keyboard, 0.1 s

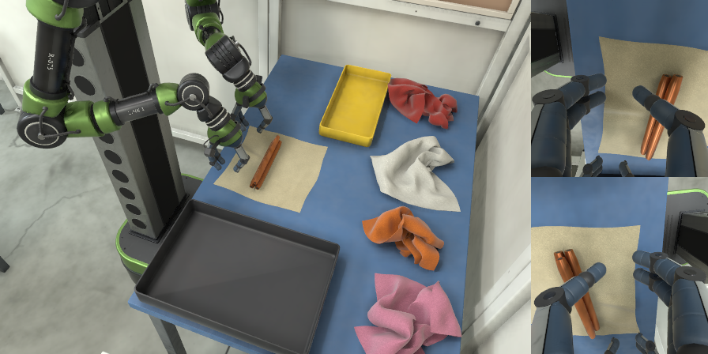R -101 840 772, 0 100 -1, -93 1 37, 30, tips 0 -24 145, 12 23 147, -12 23 147. L -40 840 926, 0 100 0, 93 0 -36, 30, tips 0 24 145, 12 -23 146, -12 -23 146. Base. Camera 892, 0 75 66, 100 0 0

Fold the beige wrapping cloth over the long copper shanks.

R> f4 L> f3 x1
